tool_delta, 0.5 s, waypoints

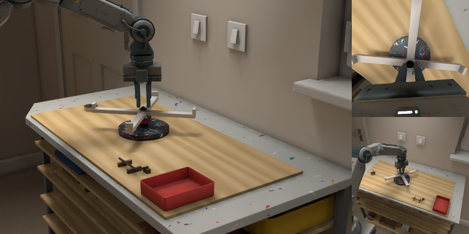R -101 497 1576, 0 100 1, 100 0 0, 19. Camera 599, 0 33 95, 100 1 0

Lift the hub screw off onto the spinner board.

R500499503499500631500
